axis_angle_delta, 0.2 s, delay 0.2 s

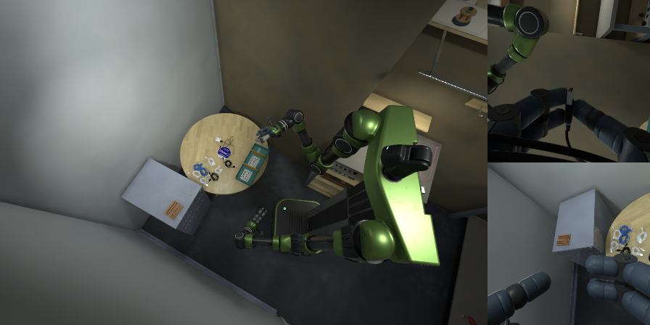R 495 -297 796, 79 21 -57, -16 -84 -53, 30, tips 0 -24 129, 12 23 131, -12 23 131. L 403 44 494, -54 -84 8, -6 -6 -100, 1, tips 0 11 144, 12 -7 146, -12 -8 146. Base. Camera 517 309 1984, 3 -36 -93, -99 -10 1

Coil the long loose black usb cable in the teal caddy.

right position: 0.0 0.0 0.0; gripper: 3.0; thumb: 0.0 0.0 0.1; index: 0.0 0.0 0.0; middle: 0.0 -0.1 -0.1
left position: 3.2 -0.5 5.6; rotation: -0.07 -0.29 0.96 51.5; gripper: 0.0; thumb: 0.0 -1.4 -0.7; index: 0.0 1.0 -0.5; middle: 0.0 1.2 -0.6
base: 0.0 0.0 0.0
